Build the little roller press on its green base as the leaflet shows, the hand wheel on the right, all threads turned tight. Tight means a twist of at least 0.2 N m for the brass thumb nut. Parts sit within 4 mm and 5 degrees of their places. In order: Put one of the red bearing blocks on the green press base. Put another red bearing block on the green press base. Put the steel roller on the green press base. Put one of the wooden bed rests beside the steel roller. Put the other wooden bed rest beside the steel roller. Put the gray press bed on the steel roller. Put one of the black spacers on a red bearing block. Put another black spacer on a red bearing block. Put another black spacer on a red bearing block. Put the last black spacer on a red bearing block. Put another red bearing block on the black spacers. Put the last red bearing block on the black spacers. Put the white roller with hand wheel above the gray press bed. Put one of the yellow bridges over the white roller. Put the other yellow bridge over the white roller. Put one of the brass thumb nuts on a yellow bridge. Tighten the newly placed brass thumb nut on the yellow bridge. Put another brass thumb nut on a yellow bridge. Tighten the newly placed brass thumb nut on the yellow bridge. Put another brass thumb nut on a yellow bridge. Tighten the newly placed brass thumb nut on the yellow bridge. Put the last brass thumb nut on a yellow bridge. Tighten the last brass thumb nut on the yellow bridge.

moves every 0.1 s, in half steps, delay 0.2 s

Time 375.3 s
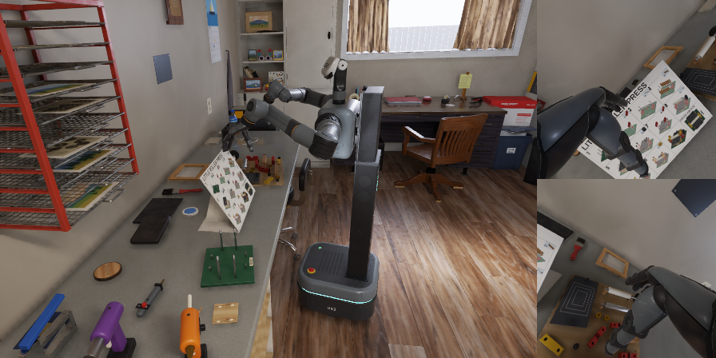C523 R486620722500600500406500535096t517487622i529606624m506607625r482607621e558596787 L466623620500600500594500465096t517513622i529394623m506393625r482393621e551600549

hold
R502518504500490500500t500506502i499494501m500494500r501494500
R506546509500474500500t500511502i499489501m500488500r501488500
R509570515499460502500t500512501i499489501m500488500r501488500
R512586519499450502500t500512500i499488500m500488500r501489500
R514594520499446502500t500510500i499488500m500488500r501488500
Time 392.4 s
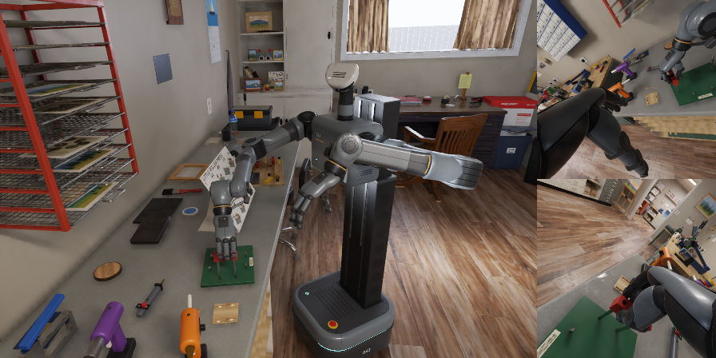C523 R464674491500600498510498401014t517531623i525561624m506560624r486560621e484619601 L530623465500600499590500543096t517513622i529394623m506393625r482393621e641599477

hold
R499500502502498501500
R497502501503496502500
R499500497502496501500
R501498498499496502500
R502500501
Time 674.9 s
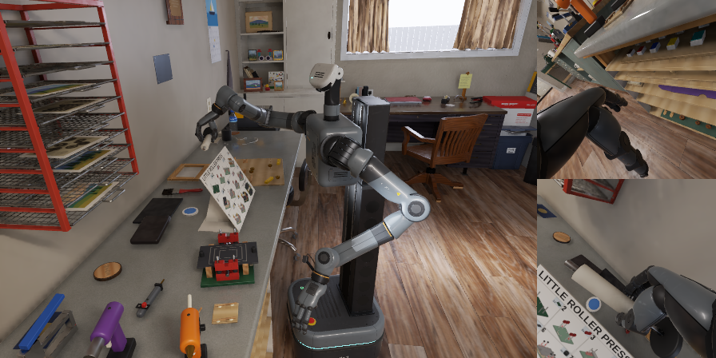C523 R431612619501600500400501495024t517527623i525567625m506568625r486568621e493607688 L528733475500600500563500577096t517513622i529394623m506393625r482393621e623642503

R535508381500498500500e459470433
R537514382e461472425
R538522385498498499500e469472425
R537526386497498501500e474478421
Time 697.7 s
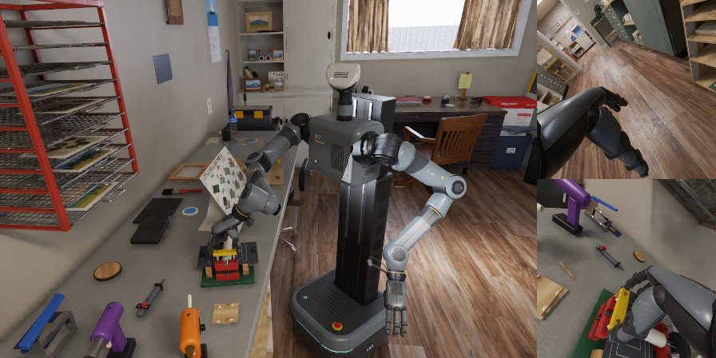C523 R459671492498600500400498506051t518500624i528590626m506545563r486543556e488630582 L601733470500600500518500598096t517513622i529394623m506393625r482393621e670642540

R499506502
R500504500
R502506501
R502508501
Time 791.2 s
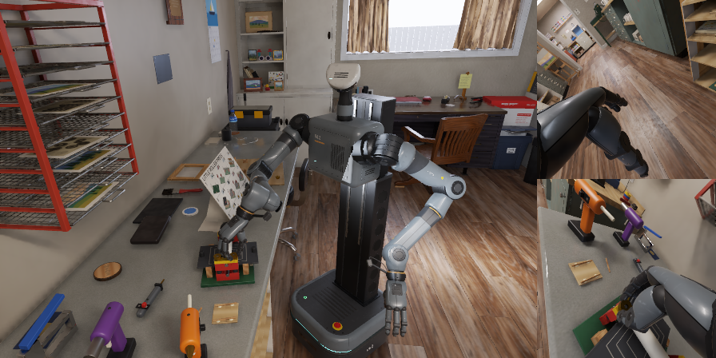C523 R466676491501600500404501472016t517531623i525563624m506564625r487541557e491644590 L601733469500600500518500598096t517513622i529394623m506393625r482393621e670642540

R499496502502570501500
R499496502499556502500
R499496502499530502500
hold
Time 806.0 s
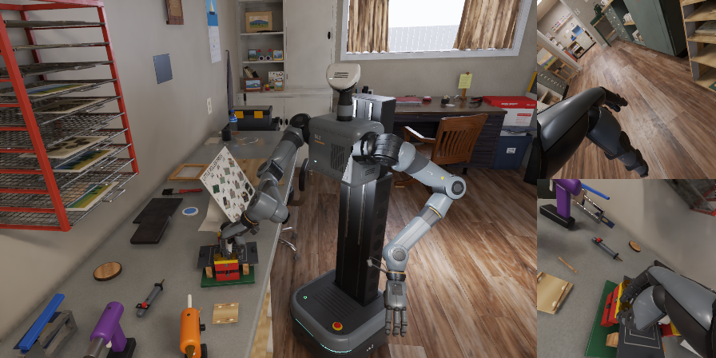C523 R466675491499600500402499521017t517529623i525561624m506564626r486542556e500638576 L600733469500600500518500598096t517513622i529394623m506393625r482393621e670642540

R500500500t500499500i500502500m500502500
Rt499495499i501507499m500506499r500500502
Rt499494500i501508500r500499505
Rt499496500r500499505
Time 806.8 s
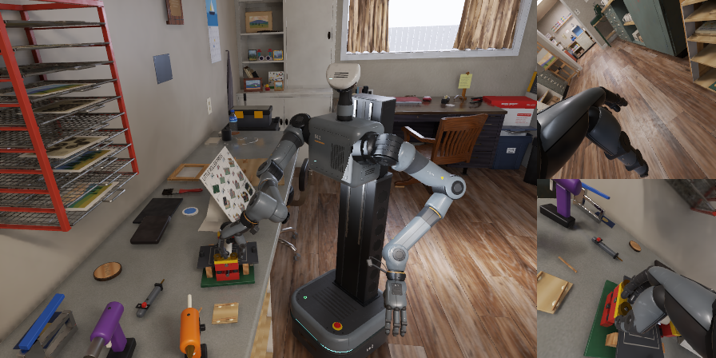C523 R466675491500600500402500521032t517522624i526570625m506571625r487540565e500637576 L600733470500600500518500598096t517513622i529394623m506393625r482393621e670642540

R503498502501454498500
R502500501501420498500e439516568
R501502503501406498500
R501502503500404500500
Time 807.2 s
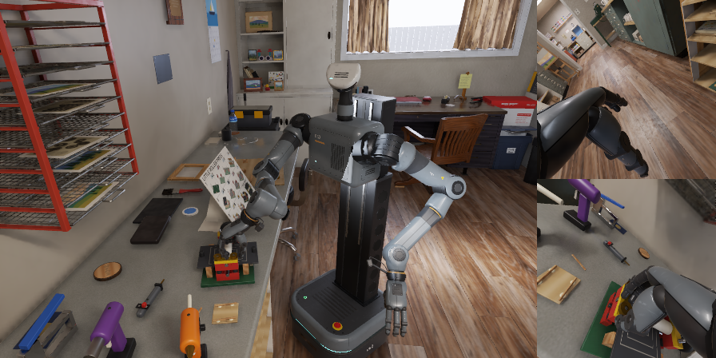C523 R466675491500600501402500479031t517523624i526570625m506571625r487541566e492639584 L600733470500600500518500598096t517513622i529394623m506393625r482393621e670642540

R502502501498404499500
R502500501499404497500
R500498500499404497500
R499500502498404499500
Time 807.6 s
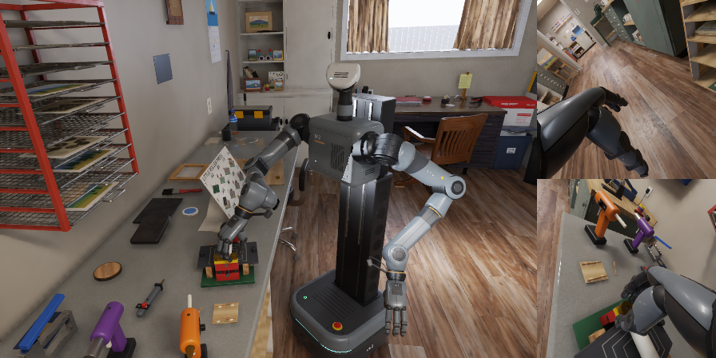C523 R467675491500600502441501419031t517523624i526570625m506571625r487541566e483640599 L600733470500600500518500598096t517513622i529394623m506393625r482393621e670642540

R499500502498404499500
R497500501499406497500
R496498500499406497500
R497496501498414499500
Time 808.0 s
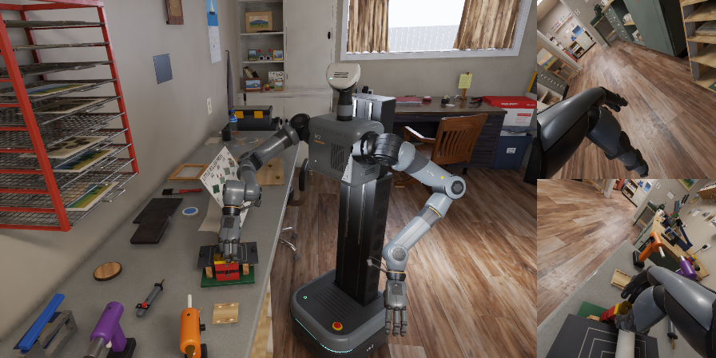C523 R467676491500600502510502400031t517523624i526570625m506571625r487541566e477633603 L600733470500600500518500598096t517513622i529394623m506393625r482393621e670642540

R501496498498448499500
R501498498498482499500
hold
hold
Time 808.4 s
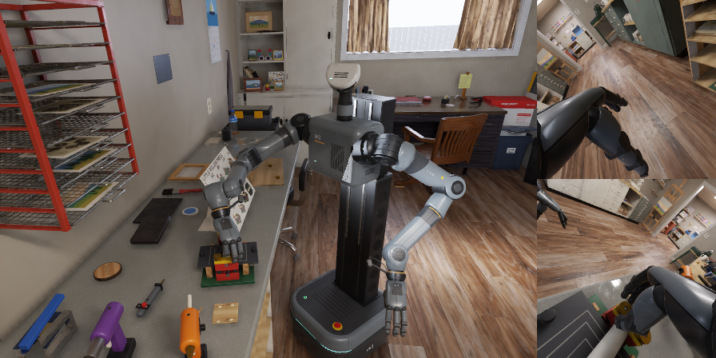C523 R467675491500600500541500409031t517523624i526570625m506571625r487541566e477629597 L601733470500600500518500598096t517513622i529394623m506393625r482393621e670642540

R500500500
Rm500499500
R502500501501502498500t500505500i500496500m500495500
R500500504501504498500m500495500
R500500504500504500500t500505500i500495500m500494500
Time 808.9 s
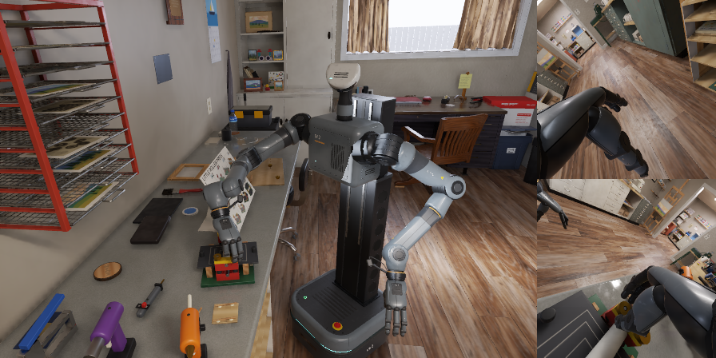C523 R467675491500600500541500409031t517523624i526570625m506570625r487541566e477629597 L600733470500600500518500598096t517513622i529394623m506393625r482393621e670642540

Rt500499500i500495500m500494500
R500500500500502500500i500495500m500494500
Ri500495500m500500499
R499500502500516500500i500495500
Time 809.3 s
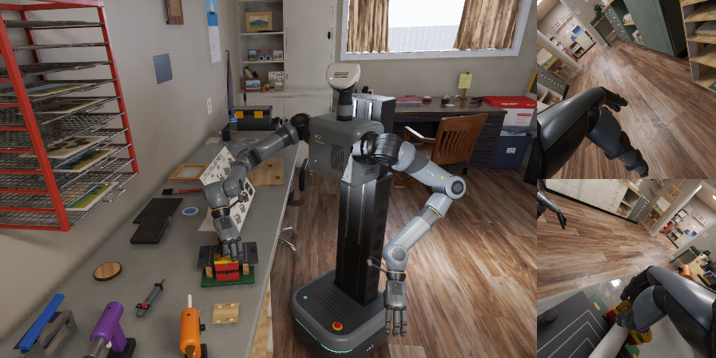C523 R467675492501600500539500408022t517525624i525563625m506564626r487541566e477629598 L600733470500600500518500598096t517513622i529394623m506393625r482393621e670642540

R499500502500538500500i500495500
R499500502500556500500t501508499i500497499m500494499
R499502502500568500500t502519495i499492497m500489497r500500497
R497500501500572500500t503530489i499487494m500483493
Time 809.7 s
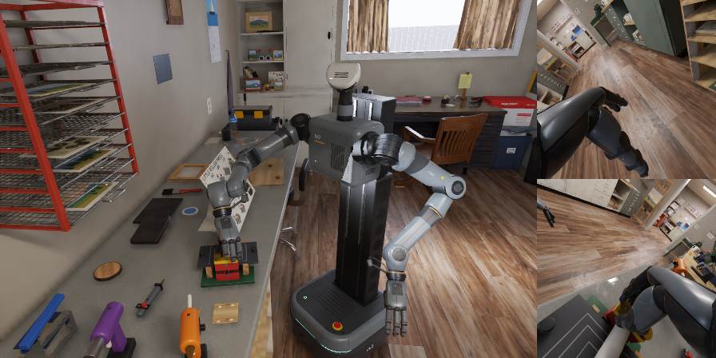C523 R467675491501600501520500402021t517525624i525560625m506565624r487541566e477632602 L601733470500600500518500598096t517513622i529394623m506393625r482393621e670642540

R500500500500572500500t503531488i499485494m500482492r500500497
R500500500501572503500r500500497
R500500500502574501500r500500497
R499498502500574500500r500500497
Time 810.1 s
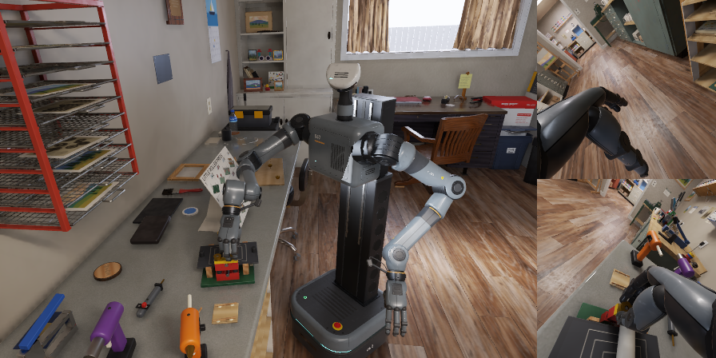C523 R467675491501600501467501406016t517529623i525560624m506564625r487541563e479637603 L601733470500600500518500598096t517513622i529394623m506393625r482393621e670642540

R499498502500574500500r500500497
R499498502502574501500
R501498503502574501500r500501497
R501498503500572500500
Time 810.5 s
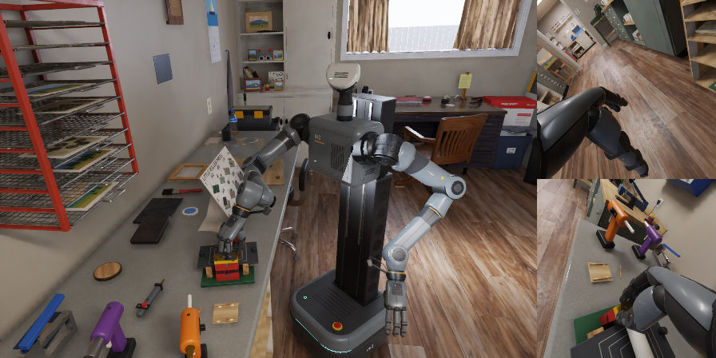C523 R466675491501600500417501444016t517529623i525560624m506564625r487541559e485641595 L600733469500600500518500598096t517513622i529394623m506393625r482393621e670642540

R501498503500572500500
R501498503502572501500
R501498503502570501500
R501496503502552501500
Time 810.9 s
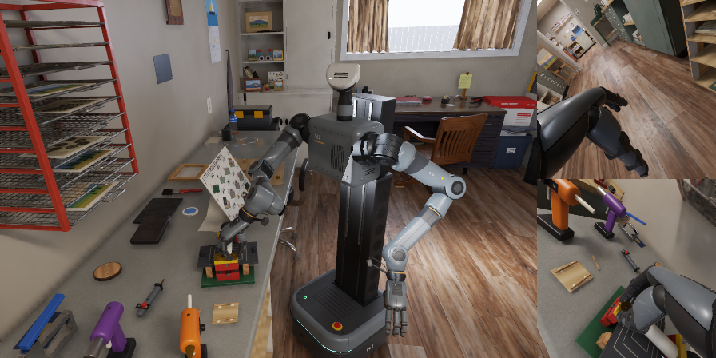C523 R466676491500600499401500489016t517529623i525560624m506564625r487542557e494640583 L600733469500600500518500598096t517513622i529394623m506393625r482393621e670642540

R502496504501524498500
hold
hold
R501498503500500500500
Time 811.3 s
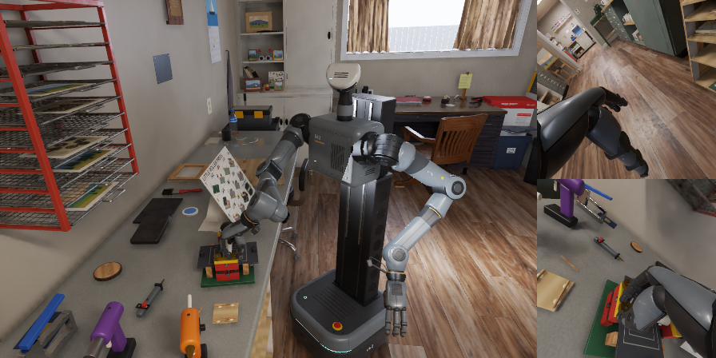C523 R466676491500600500402500519016t517529623i525560624m506564625r487542557e499637577 L600733469500600500518500598096t517513622i529394623m506393625r482393621e670642540

hold
hold
hold
hold
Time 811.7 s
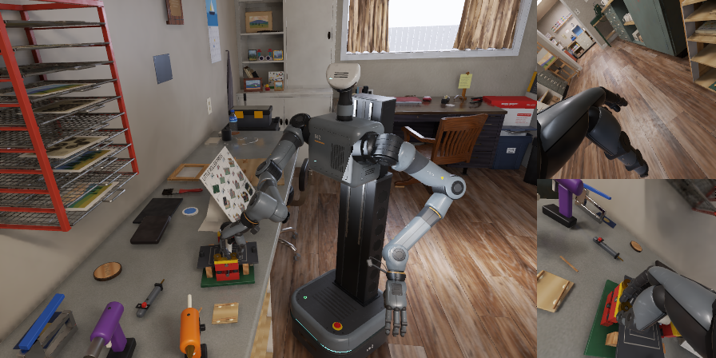C523 R466676491500600499402500519016t517529623i525560624m506564625r487542557e499638577 L600733469500600500518500598096t517513622i529394623m506393625r482393621e670642540

R502498501500500500500
hold
hold
hold
R500500500500500500500
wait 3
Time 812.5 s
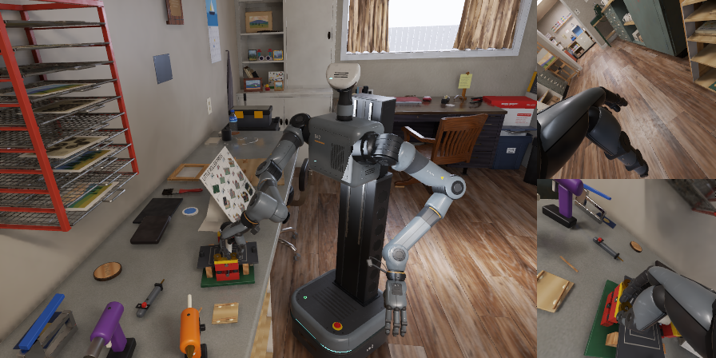C523 R466676491499600499402499519017t517529623i525560625m506564625r486542557e499637576 L600733470500600500518500598096t517513622i529394623m506393625r482393621e670642540

Rt502522492i499489496m500487495r500501500
Rt501508498i500496499m500495499
Rt500499500i500501500m500501500r500499500
Rt500499500i500501500r500499500
R502500501t500499500i500502500m500502500
Rt500498500i500502500m500502500
Rt500495500i501507500m500505500r500500502
Rt500495500i501509499m500505499r500499505
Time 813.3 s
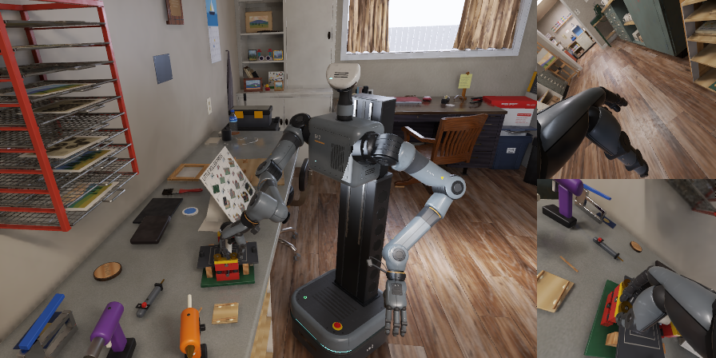C523 R466676491499600499402500519022t517527623i525563625m506567625r487541557e499637577 L600733470500600500518500598096t517513622i529394623m506393625r482393621e670642540

Rt500497500i501507500m500503499r500498506
Ri500503500r500499506
Rt500501500r500500505
R501498503
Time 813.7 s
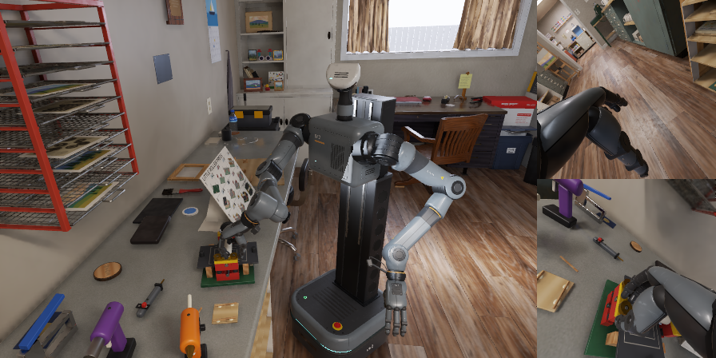C523 R466676491499600499402500519032t517522623i526571625m506571624r487540564e499637577 L600733470500600500518500598096t517513622i529394623m506393625r482393621e670642540

R502496504503492499500
R503496502503458499500r500500501
R503500499501422498500
R501502503501408498500
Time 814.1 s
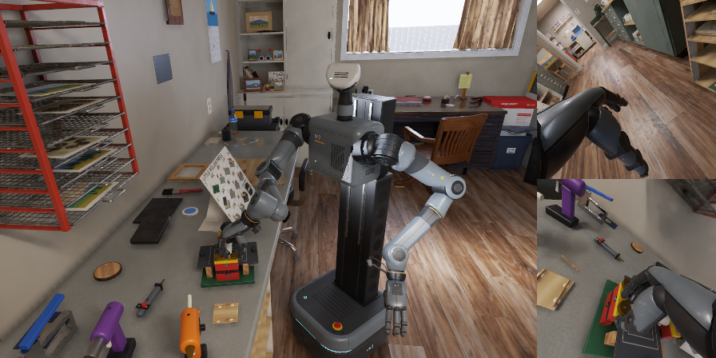C523 R467675491500600501400500506031t517523623i526571625m506571624r487540566e497639580 L601733469500600500518500598096t517513622i529394623m506393625r482393621e670642540

R501500503501404498500e444508576
R502500501500404500500
R502500501498404499500
R502500501499404497500
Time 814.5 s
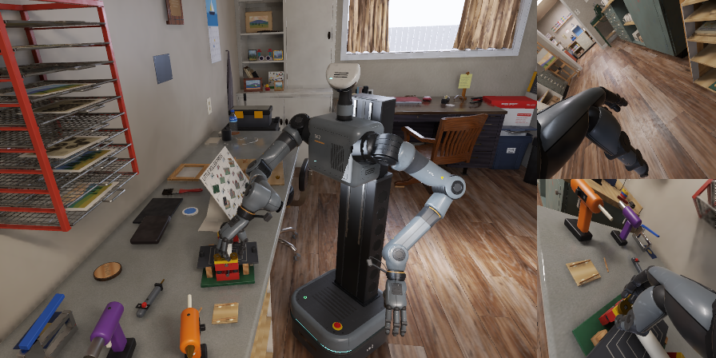C523 R467675491500600501421500439031t517523623i526571625m506571624r487540567e486642596 L600733470500600500518500598096t517513622i529394623m506393625r482393621e670642540

R502500501499404497500
R499500502499404497500
R497498501498404499500
R497498498498406499500
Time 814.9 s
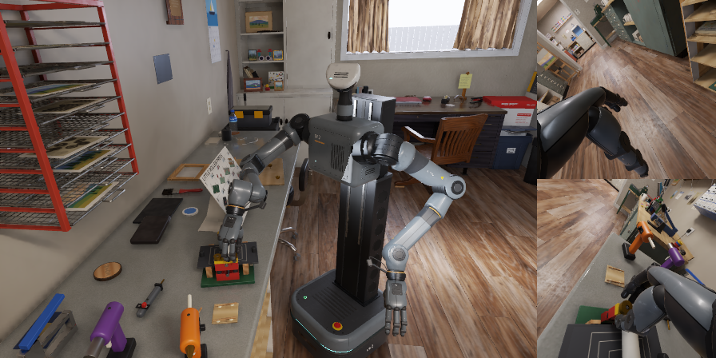C523 R467676492500600502481502402031t517523623i526571625m506571624r487540567e479637604 L600733470500600500518500598096t517513622i529394623m506393625r482393621e670642540

R498496499498412499500
R501496498499444497500
R501496498499480497500
R500498500500496500500
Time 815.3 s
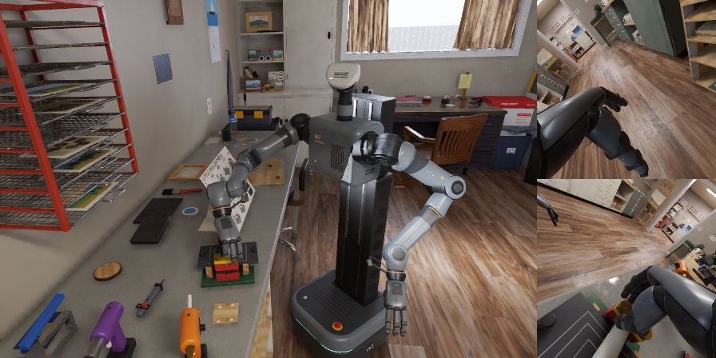C523 R467675491500600501541500409031t517523623i526571625m506571624r487540567e478630598 L600733470500600500518500598096t517513622i529394623m506393625r482393621e670642540

hold
Rt500502500i500497500m500497500
R499502502500504500500t500504500i500495500m500495500
R498502503
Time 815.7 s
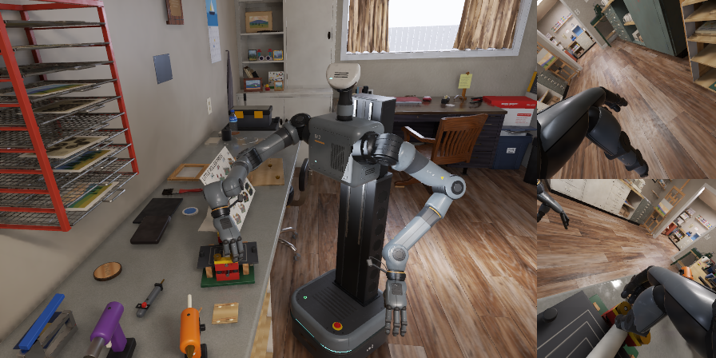C523 R467675491500600500541500409030t517524623i526570625m506571624r487540567e478630597 L600733470500600500518500598096t517513622i529394623m506393625r482393621e670642540

R499502502500504500500t500504500i500495500m500495500
R500500500t500503500i500495500m500495500
R500500500500502500500t500498500i500495500m500495500
R500500500500506500500t501504499i500498499m500498499
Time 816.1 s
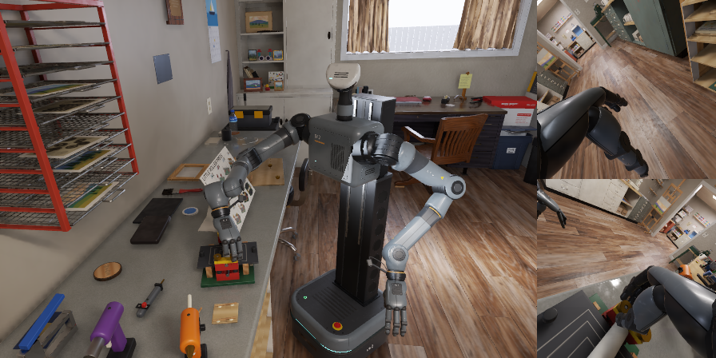C523 R467675492500600500539500408021t517527624i525565625m506565625r487540567e478630598 L600733470500600500518500598096t517513622i529394623m506393625r482393621e670642540

R499500502500524500500t502517495i499492497m500493496r500500498
R499500502500546500500t503529490i499487495m500488494r500500497
R502500501500562500500t504531488i499485495m500486494
R500498500500568500500r500500497
